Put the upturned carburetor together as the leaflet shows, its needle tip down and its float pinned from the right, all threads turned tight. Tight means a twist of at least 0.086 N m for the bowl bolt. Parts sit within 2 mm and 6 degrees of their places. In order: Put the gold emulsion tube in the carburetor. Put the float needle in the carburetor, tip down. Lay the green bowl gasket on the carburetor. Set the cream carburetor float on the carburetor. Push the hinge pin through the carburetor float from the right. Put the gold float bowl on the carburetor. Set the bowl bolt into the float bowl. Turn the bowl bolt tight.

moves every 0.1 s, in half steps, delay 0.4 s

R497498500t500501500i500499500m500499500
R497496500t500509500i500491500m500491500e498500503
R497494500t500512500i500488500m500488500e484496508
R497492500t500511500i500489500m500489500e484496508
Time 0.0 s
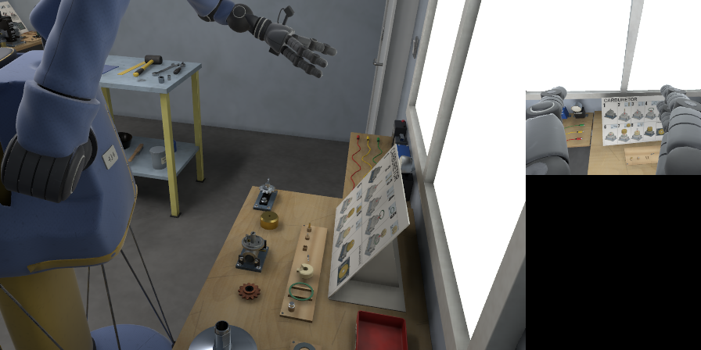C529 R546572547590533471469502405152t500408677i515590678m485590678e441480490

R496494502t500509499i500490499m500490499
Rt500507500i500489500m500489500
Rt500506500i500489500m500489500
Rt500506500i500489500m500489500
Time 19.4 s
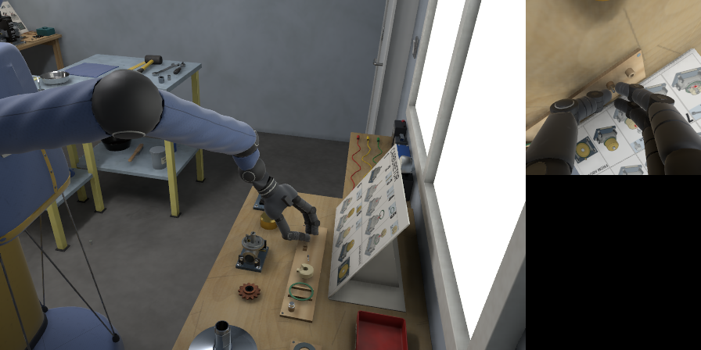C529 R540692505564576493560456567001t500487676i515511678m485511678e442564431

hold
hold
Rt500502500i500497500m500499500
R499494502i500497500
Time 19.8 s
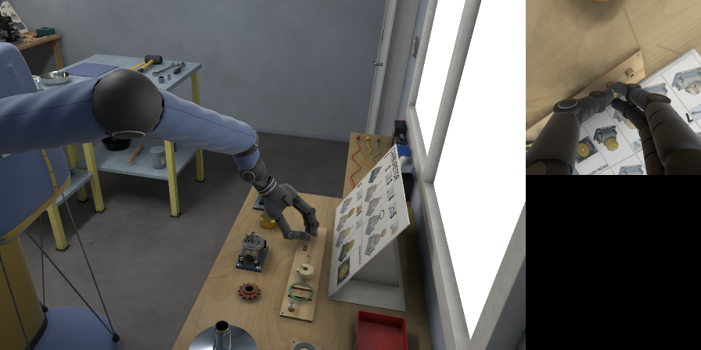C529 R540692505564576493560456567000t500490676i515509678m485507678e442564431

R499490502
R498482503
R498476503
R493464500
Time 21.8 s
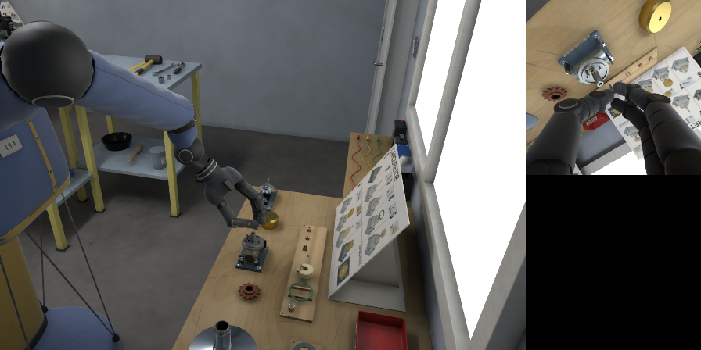C529 R498670486565576493560455566000t500490677i515508678m485506677e424541406

hold
hold
R497504500502500494500
R496510499504500488500
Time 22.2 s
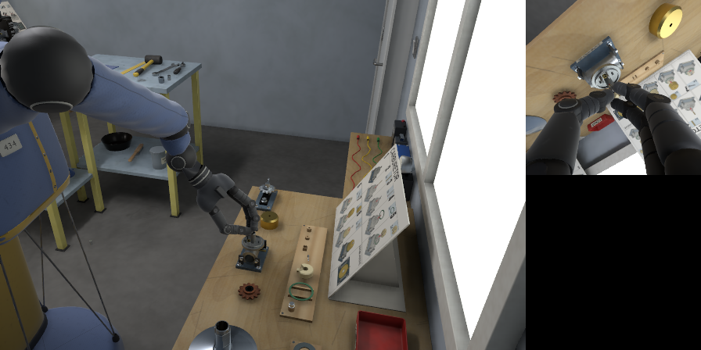C529 R495672485564576493560455566000t500490677i515508678m485506677e424542405

R497510500
R498508503501500496500
R498506503
R498506503
hold
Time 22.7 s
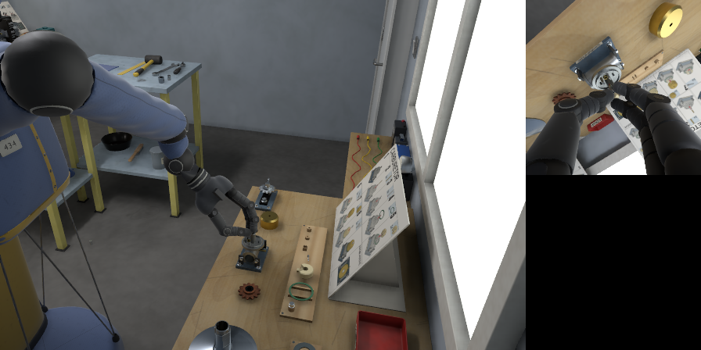C529 R495674484568573494558451565000t500490677i515509679m485506677e425544404

hold
hold
hold
hold
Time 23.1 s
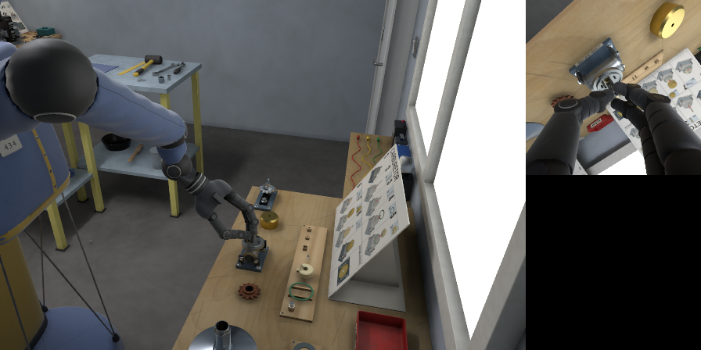C529 R495676485569572495557450565000t500490677i515509679m485506677e425546404

R498498503
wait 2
Rt500501500i500499499
Rt500499500i500499500
Rt500498500i500502500m500502500
Rt500497500i500503500m500503500
Rt500495500i500504500m500505500
Rt500491500i500508499m500509500
Rt500480501i500515500m500517501
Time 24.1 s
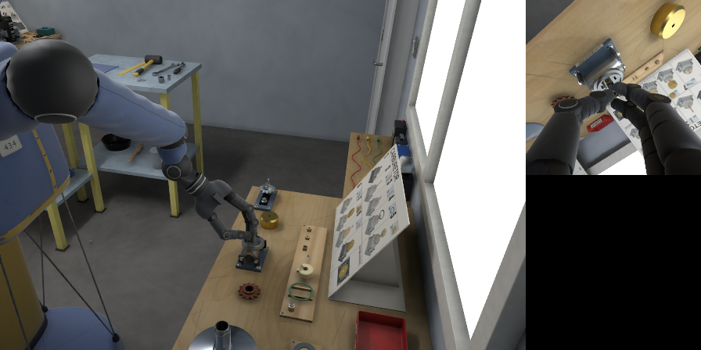C529 R495676485569572495557450565000t500490677i515509679m485506677e426546404

Rt500473500i500519500m500521501
Rt500482500
Rt500494500
Rt500502500
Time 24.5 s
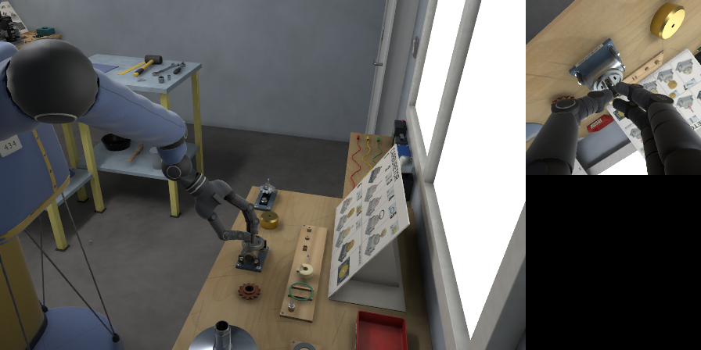C529 R495676485569572495557450565007t500484676i515515678m485513677e426546404

hold
R501488498497498500500t500502500
R508472493496494502500
R514464485485482506500e474478475
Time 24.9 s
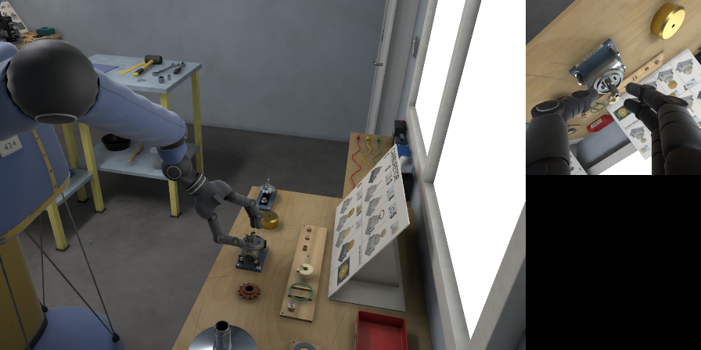C529 R495676485569572495557450565044t500464677i515532678m485531678e426546404

R523470477469464511500e473474476
R527480475459452514500e476480479
R528488474455446516500e481484483
R527496475454442517500e484486488
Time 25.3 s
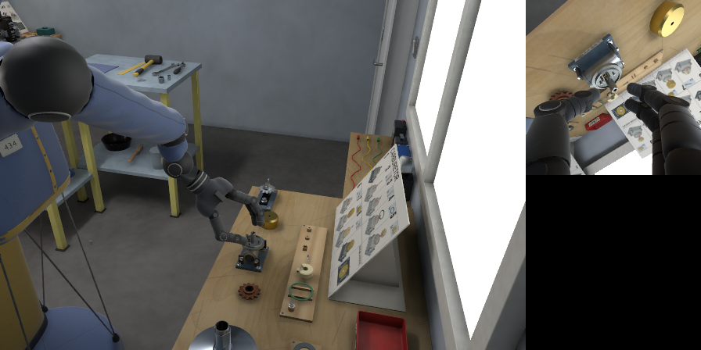C529 R497672483567574495554456572043t500466677i515532678m485532678e422542401

R524496478457440517500
R520496480459440517500e495518474
R519496482462442516500e501534466
R519500482462440516500e504540468
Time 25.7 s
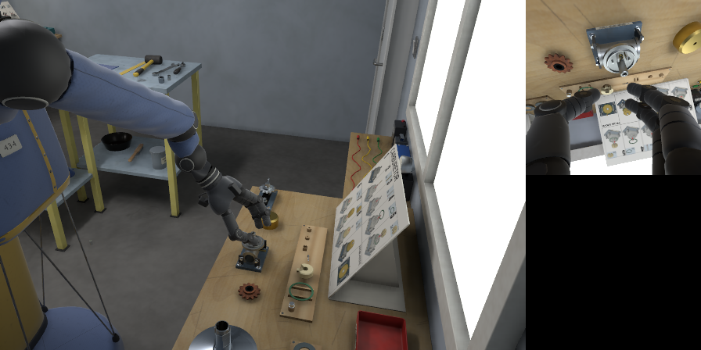C529 R503670477560580495523489597043t500466677i515532678m485532678e418537399

R518500483463438515500e504532478
R517500485465436516500e506532482
R518498486466436514500e505518494
R518500483468434516500e504500508
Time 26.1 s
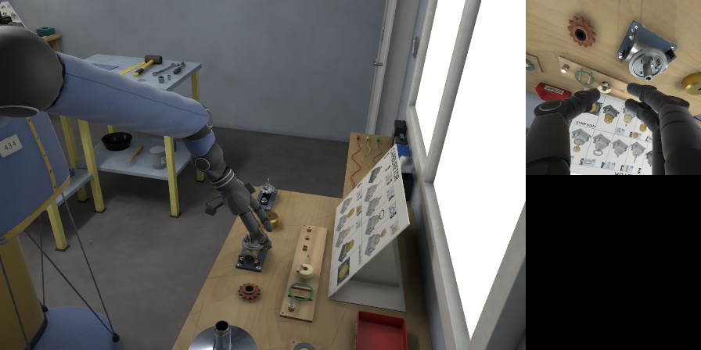C529 R508670472551586496477518596043t500466677i515532678m485532678e417542394

R517500485471434515500e505498509
R517498485471434515500e510518497
R518500483473432515500
R518502483476430515500
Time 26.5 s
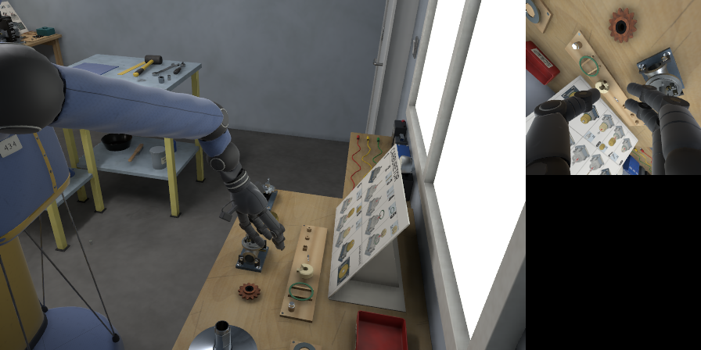C529 R512671468541591497428534561043t500466677i515532678m485532678e418544393

R517498485476430515500
R515498487479430514500e512484534
R517500485480430513500e510482536
R518500483482430514500
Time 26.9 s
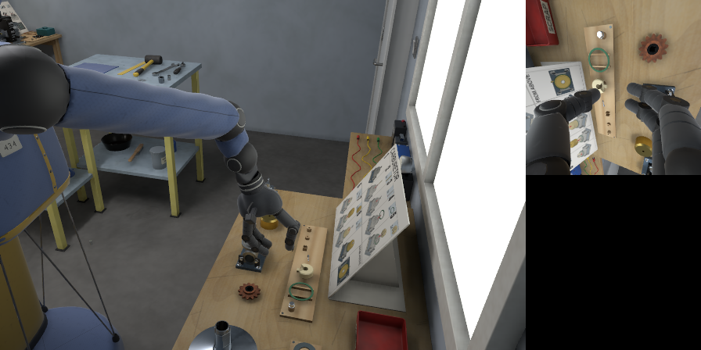C529 R516672464532595498407532516043t500466677i515532678m485532678e419545394

R519502482483428515500
R519506482486428515500
R519506482490428513500
R519508485490428513500e521496549
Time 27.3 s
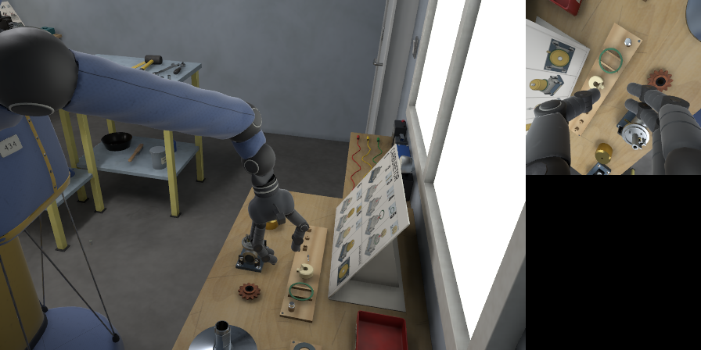C529 R519672460522597498410520461043t500466677i515532678m485532678e421540402

R519512482490426513500e525498557
R521518483493426512500e527508554
R522524481496430512500e530530536
R520530480499436512500e533546523
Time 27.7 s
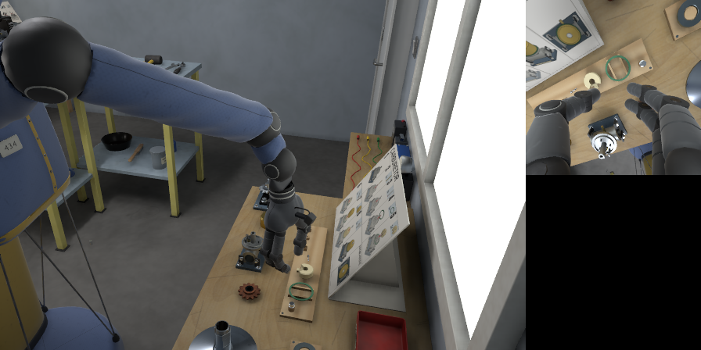C529 R524675456512599499443506418043t500466677i515532678m485532678e425538411

R517538481500456507500e531556509
R514536485499476504500e526556500
R505518494499490502500
hold
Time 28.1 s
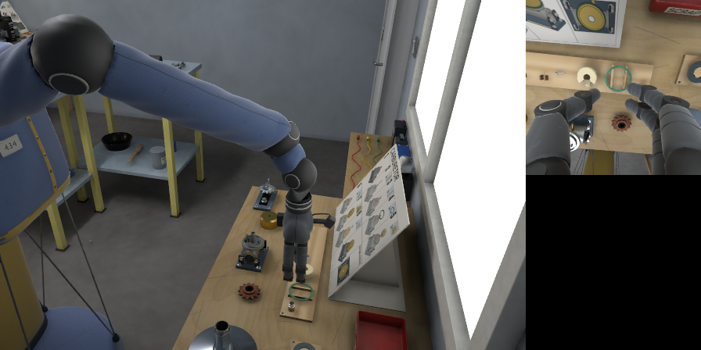C529 R528681452502600500492500400043t500466677i515532678m485532678e430542419

R496496505
hold
R499498502
hold
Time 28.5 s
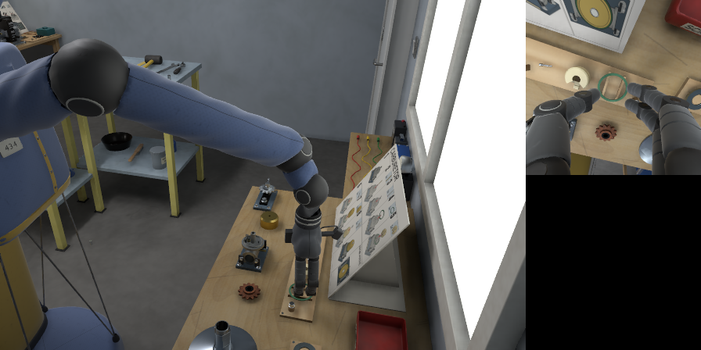C529 R530686449500600500503500400043t500466677i515532678m485532678e433548419

hold
R499496502
hold
hold
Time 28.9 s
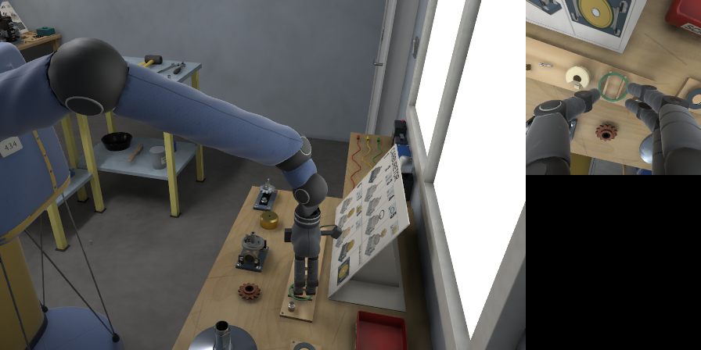C529 R530686449500600500503500400043t500466677i515532678m485532678e433548419

R500510500e510530493
R500524500e515548484
R500526500e514546485
R500518500e512536491
R498506503
hold
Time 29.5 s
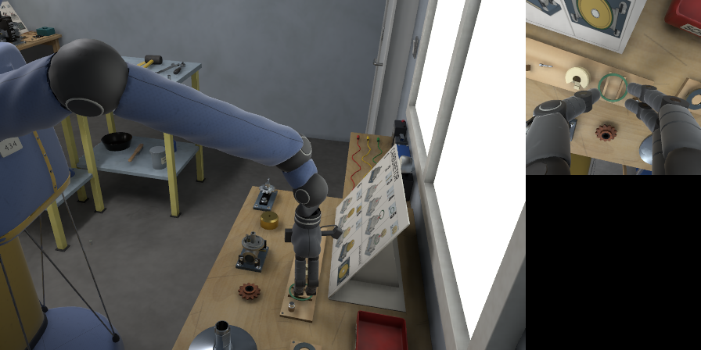C529 R530687449500600500503500400043t500466677i515532678m485532678e434552417

R498496503
hold
Rt500504500i500495500m500495500
Rt500505500i500494500
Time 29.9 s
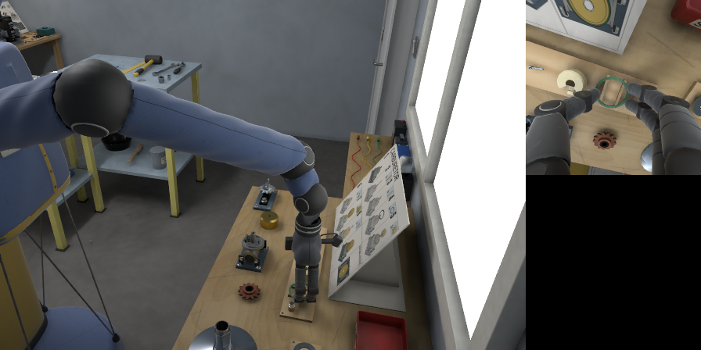C529 R531691449500600500503500400043t500466677i515532678m485532678e435555415

Rt500505500m500495500
Rt500501500i500494500m500499500
Rt500502499i500497499m500498499
Rt500505499i500496499m500496499
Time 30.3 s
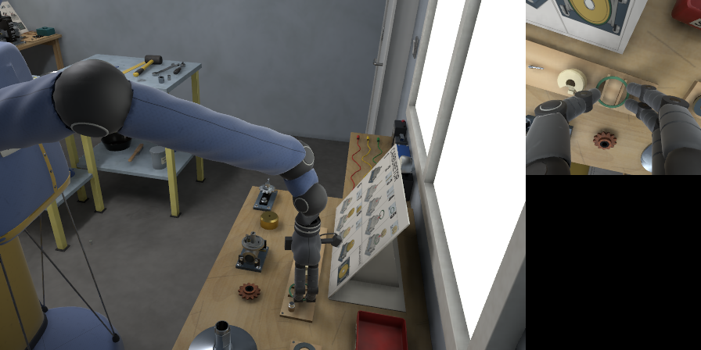C529 R531691449500600500503500400037t500469677i515529678m485529678e435556415

hold
hold
hold
hold
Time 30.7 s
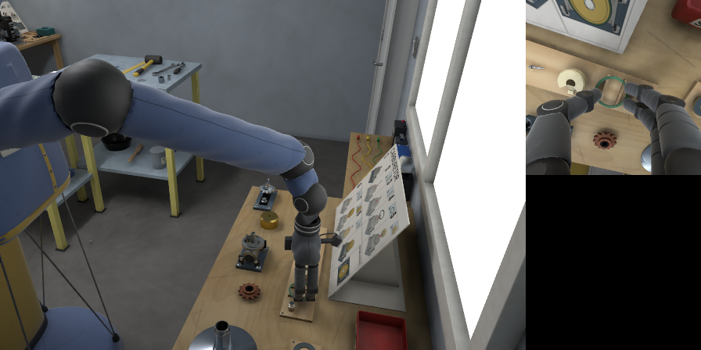C529 R531691449500600500503500400036t500469677i515527679m485528678e435556415

R498498503
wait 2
R498490503
R498478503e500510493
R496464505e498512486
R492454507e496512482
R486436515e494510478
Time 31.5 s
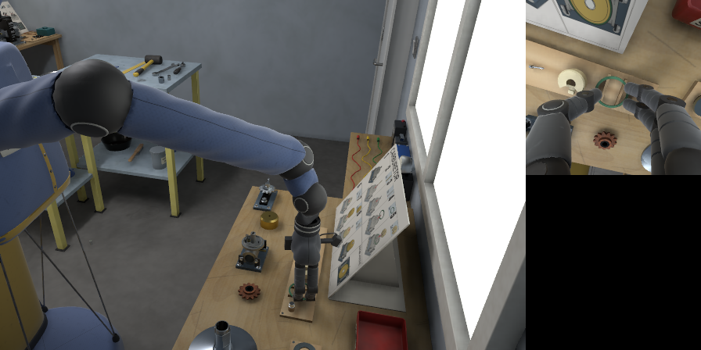C529 R531691449500600500503500400036t500469677i515527679m485528678e434555415

R480422523e492500481
R468418536
R455426551
R444448563
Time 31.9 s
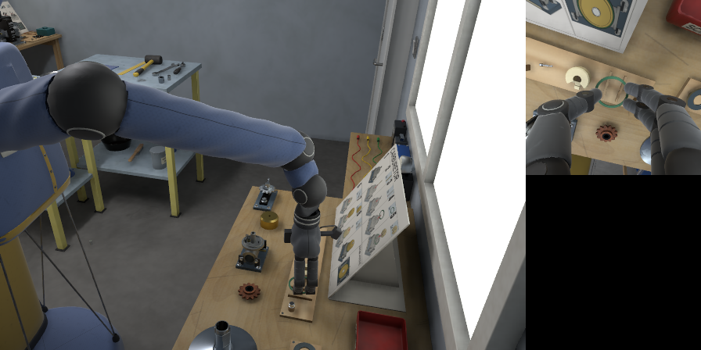C529 R530683450500600500503500400036t500469677i515527679m485528678e432556409

R437470572
R436486574
R434492576
R442500566
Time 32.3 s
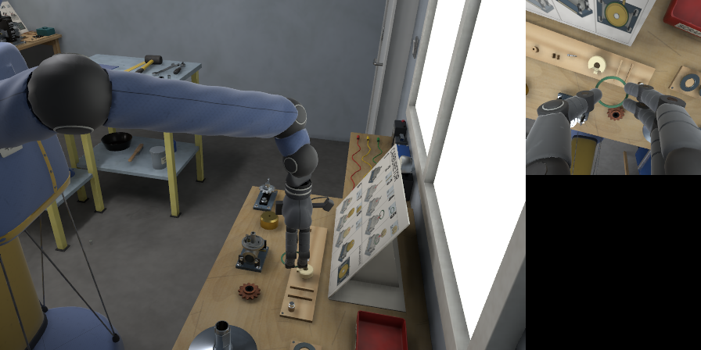C529 R520666461501600500503500400036t500469677i515527679m485528678e428548407

R449510557
R460520545
R470526535
R478528526
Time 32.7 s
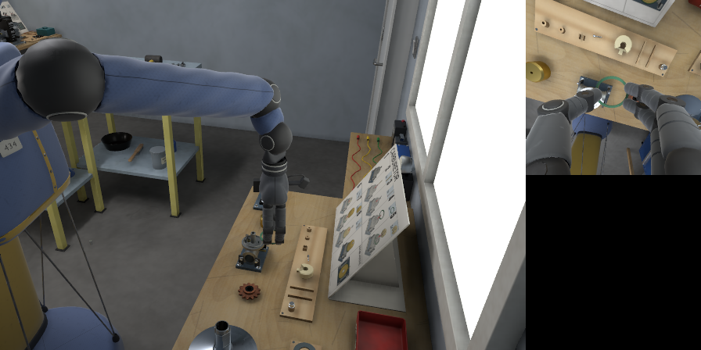C529 R508665474501600499503499400036t500469677i515527679m485528678e427546407

R483524519e509514505
R489514511
hold
hold
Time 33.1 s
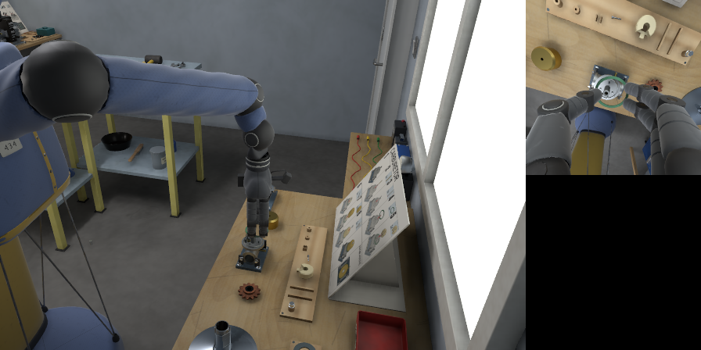C529 R500671484500600500503500400036t500469677i515527679m485528678e429548408

hold
R500508500503500500500
R501518498
R500522497503502500500
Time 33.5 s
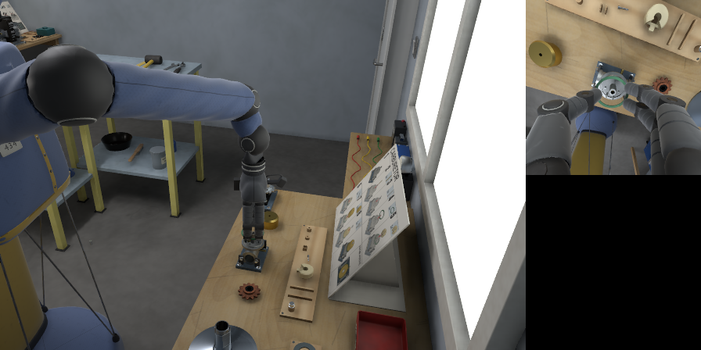C529 R499673485500600500503500400036t500469677i515527679m485528678e429549409

R500518500501502498500
R499514502
R498510503
R498508503
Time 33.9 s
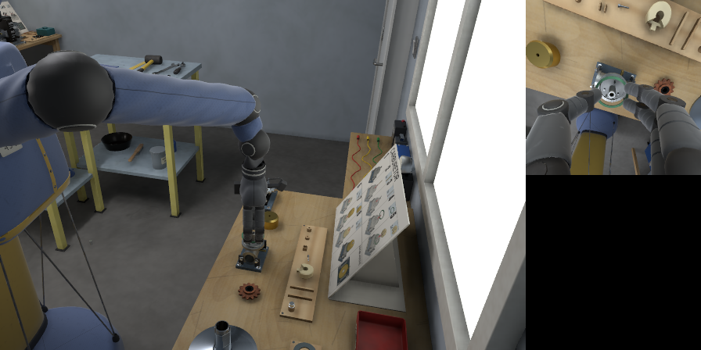C529 R499676484500600502503502400036t500469677i515527679m485528678e430552407

R499506502
hold
hold
hold
